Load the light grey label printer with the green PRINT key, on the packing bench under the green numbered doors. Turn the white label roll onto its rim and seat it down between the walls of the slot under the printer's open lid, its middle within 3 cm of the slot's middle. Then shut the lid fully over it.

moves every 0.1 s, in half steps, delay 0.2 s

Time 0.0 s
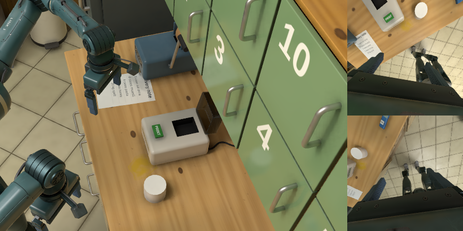C553 R439752365501600500454501411110e390708308 L457747451500600500454500411110e411704508

hold
L504510495498500496500
L511524487496500493500
L520548475492500486500
L531572465487500477500
L536586457485500474500
L538588456485500472500
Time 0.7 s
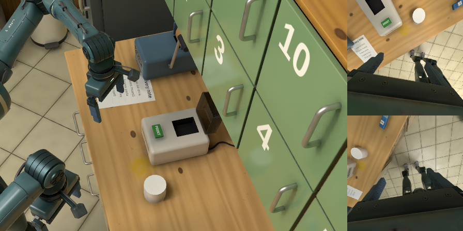C553 R439752364501600500454501411110e390708308 L461757446510599495454500411110e413711510

L538588456485500472500
L538588454485500472500
L537588455486500471500
L536590457487500473500
L534590458485500474500
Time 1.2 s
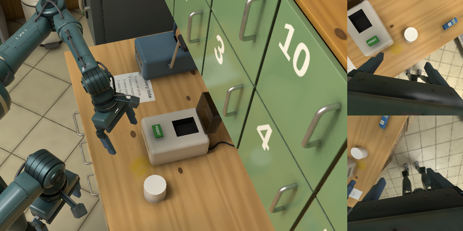C553 R439752365501600500454501411110e390708308 L471781435534592482454500411110e417729511

L533592461486500475500e500592491
L530590467487500477500e494586485
L528586468488500479500e488590482
L521570477493498483500e487574484
L515546485496498489500e491548487
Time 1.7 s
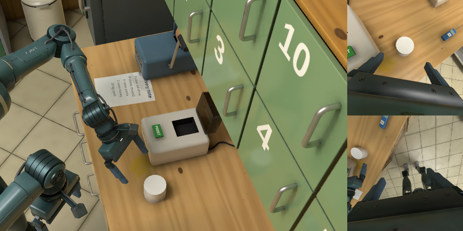C553 R439752365501600500454501411110e390708308 L479802426551582473453499412110e418750508

L508526493497500495500e492526493
L504512498498500496500e495512498
hold
hold
hold
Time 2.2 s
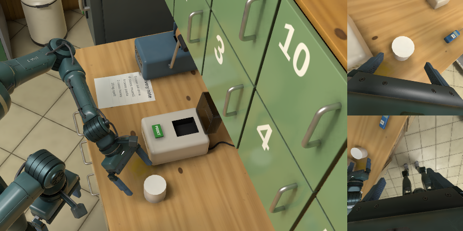C553 R439752365501600500454501411110e390708308 L482811423557576470454500411110e415762505

L503502501500500500488
L512510500
L521520500
L533534498501500502500
L541544496
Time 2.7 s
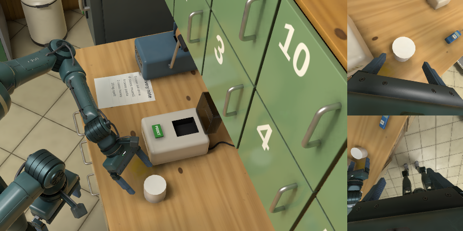C553 R439752365501600500454501411110e390708308 L484813423557576470454500411098e415764504

L540544489
L530538488
L518526490
L511514494
L505506497
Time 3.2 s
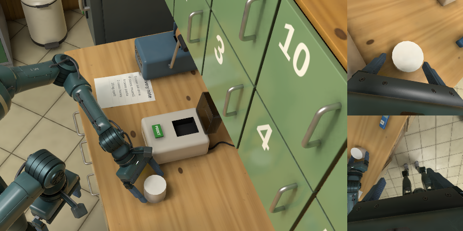C553 R439752365501600500454501411110e390708308 L492823421556577470454500411098e417772498

hold
hold
L500500500500500500494
hold
L500500500500500500494
hold
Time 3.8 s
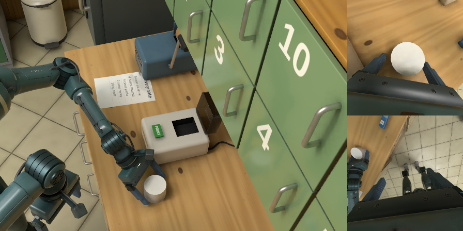C553 R439752365501600500454501411110e390708308 L493824420557577470454500411094e418774497

L500500500500500500494
hold
L500500500500500500494
hold
L500500500500500500494
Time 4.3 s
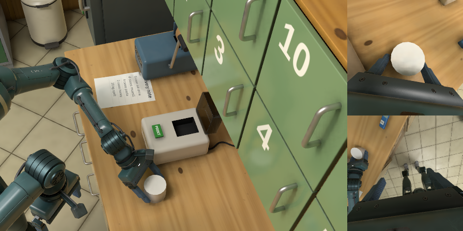C553 R439752365501600500454501411110e390708308 L493824420557577470454500411077e418774497

hold
L501500502500500500494
hold
L500498500500500500494
L500482500
